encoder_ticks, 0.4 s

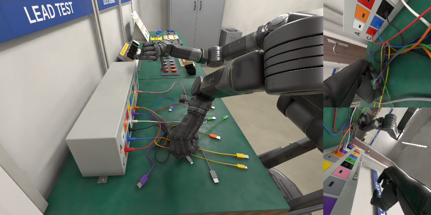R joints 51 39 -28 77 137 -49 -157, 658 -192 207, 90 44 2, -43 87 23, 10, tips 17 29 107, 17 65 108, 6 44 74, -10 40 66, -21 40 60. L joints 108 14 -127 100 67 -94 111, 485 164 1, -17 42 -89, -86 -50 -7, 5, tips 16 -32 107, 18 -60 108, 6 -44 75, -10 -40 66, -21 -39 60. Torso joints 222. Base. Camera 569 512 431, -2 -83 -56, -100 4 -2
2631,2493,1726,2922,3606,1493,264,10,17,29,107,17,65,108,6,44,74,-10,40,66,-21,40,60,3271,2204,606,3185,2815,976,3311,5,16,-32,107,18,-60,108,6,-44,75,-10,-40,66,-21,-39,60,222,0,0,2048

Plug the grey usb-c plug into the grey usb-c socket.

2631,2493,1726,2923,3606,1493,265,11,17,29,107,17,64,108,6,44,75,-10,40,65,-21,40,60,3270,2200,606,3180,2815,975,3312,1,18,-37,107,19,-51,108,6,-44,75,-10,-40,66,-21,-39,60,222,0,0,2048
